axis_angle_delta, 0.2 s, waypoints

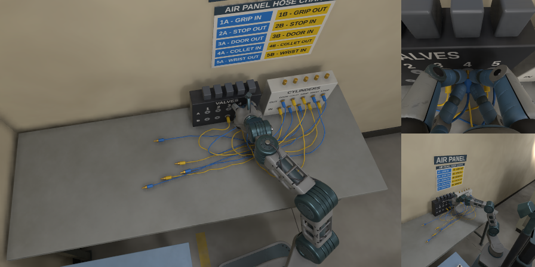R 741 -57 133, 71 -15 -69, -61 -60 -51, 14, tips 0 -16 157, 15 0 158, 0 17 158, -17 0 158. Base. Camera 176 332 1226, 43 -16 -89, -33 -94 1

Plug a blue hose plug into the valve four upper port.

position: 0.4 0.0 0.0; rotation: 0.57 -0.48 0.67 0.8; gripper: 0.0; index: 0.0 0.0 0.0; middle: 0.0 -3.0 -1.8; ring: 2.8 0.0 -1.7
base: 0.0 0.0 0.0
